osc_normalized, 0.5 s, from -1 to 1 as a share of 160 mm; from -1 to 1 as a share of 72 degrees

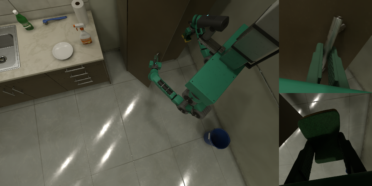R 385 -370 119, 0 0 -100, -37 -93 0, 46. L 455 30 135, 56 -81 -16, -82 -57 0, 12. Base. Camera 135 743 1392, 13 -25 -96, -71 -70 9

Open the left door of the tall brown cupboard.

[0.000, 0.000, 0.000, 0.000, 0.000, 0.000, 0.16, 0.149, 0.731, 0.001, -0.002, -0.002, -0.012, 0.99, 0.000, 0.000, 0.000]
